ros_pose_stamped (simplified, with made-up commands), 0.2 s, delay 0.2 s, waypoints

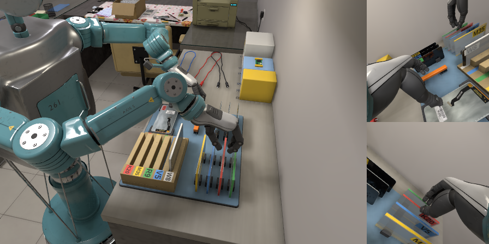R 711 -69 112, 18 2 -98, 98 10 18, 13, tips 15 33 124, 21 61 126, 4 61 125. L 541 125 67, 7 -30 -95, -99 -10 -4, 83, tips 15 2 124, 21 -96 126, 4 -95 125. Base. Camera 751 -537 586, -24 72 -65, 95 31 0
right_pose: {position: {x: 0.7110, y: -0.0693, z: 0.1122}, orientation: {x: 0.669, y: 0.738, z: 0.070, w: 0.059}}
right_gripper: {position: 0.0135}
right_thumb: {thumb_x: 0.0146, thumb_y: 0.0326, thumb_z: 0.1244}
right_index: {index_x: 0.0211, index_y: 0.0610, index_z: 0.1255}
right_middle: {middle_x: 0.0042, middle_y: 0.0613, middle_z: 0.1254}
left_pose: {position: {x: 0.5408, y: 0.1250, z: 0.0674}, orientation: {x: 0.729, y: -0.667, z: 0.128, w: 0.088}}
left_gripper: {position: 0.0828}
left_thumb: {thumb_x: 0.0148, thumb_y: 0.0021, thumb_z: 0.1241}
left_index: {index_x: 0.0213, index_y: -0.0959, index_z: 0.1256}
left_middle: {middle_x: 0.0041, middle_y: -0.0954, middle_z: 0.1248}
base: {forward: 0.0000, left: 0.0000, turn_left: 0.000}

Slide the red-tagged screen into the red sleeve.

right_pose: {position: {x: 0.7105, y: -0.0697, z: 0.1131}, orientation: {x: 0.669, y: 0.738, z: 0.071, w: 0.060}}
right_gripper: {position: 0.0136}
right_thumb: {thumb_x: 0.0147, thumb_y: 0.0324, thumb_z: 0.1244}
right_index: {index_x: 0.0211, index_y: 0.0616, index_z: 0.1256}
right_middle: {middle_x: 0.0042, middle_y: 0.0613, middle_z: 0.1258}
left_pose: {position: {x: 0.4869, y: 0.1128, z: 0.0574}, orientation: {x: 0.740, y: -0.672, z: 0.020, w: 0.011}}
left_gripper: {position: 0.0824}
left_thumb: {thumb_x: 0.0148, thumb_y: 0.0024, thumb_z: 0.1241}
left_index: {index_x: 0.0213, index_y: -0.0959, index_z: 0.1255}
left_middle: {middle_x: 0.0041, middle_y: -0.0958, middle_z: 0.1248}
base: {forward: -0.0001, left: 0.0002, turn_left: 0.001}
